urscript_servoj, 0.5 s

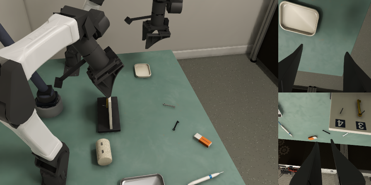R joints 58 -15 102 77 117 35, 224 -136 193, 51 -3 -86, -28 94 -19, 22. L joints 0 27 74 82 88 4, 398 292 112, -4 -3 -100, -7 100 -2, 75. Camera 247 -731 722, 10 74 -66, 99 -10 4
servoj([1.0199, -0.2582, 1.7847, 1.3374, 2.0380, 0.6187]) # right
rq_move(179) # right
servoj([0.0019, 0.4693, 1.2843, 1.4243, 1.5439, 0.0671]) # left
rq_move(0) # left

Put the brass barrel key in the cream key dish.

servoj([1.4876, -0.3124, 2.1661, 1.0659, 2.3750, 1.0649]) # right
rq_move(177) # right
